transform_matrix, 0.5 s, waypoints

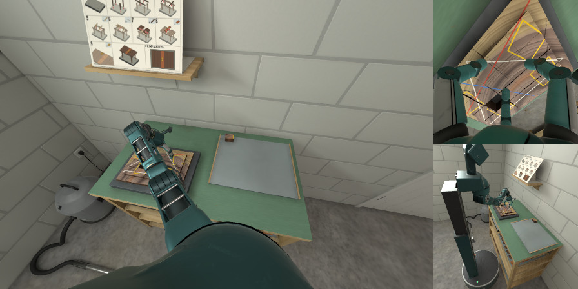R 514 390 106, 0 -17 -98, -96 -29 5, 76, tips 0 -46 152, 40 23 152, -40 23 152. Base. Camera 107 16 732, 64 13 -76, 20 -98 0
matrix: 0.293 -0.956 -0.002 0.514 -0.942 -0.288 -0.174 0.390 0.166 0.053 -0.985 0.106; gripper: 0.076; thumb: 0.000 -0.046 0.152; index: 0.040 0.023 0.152; middle: -0.040 0.023 0.152
base: 0.000 0.000 0.000

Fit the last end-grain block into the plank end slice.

matrix: 0.047 -0.986 0.157 0.656 -0.996 -0.058 -0.069 0.268 0.077 -0.153 -0.985 0.107; gripper: 0.077; thumb: 0.000 -0.047 0.152; index: 0.041 0.023 0.152; middle: -0.040 0.023 0.153
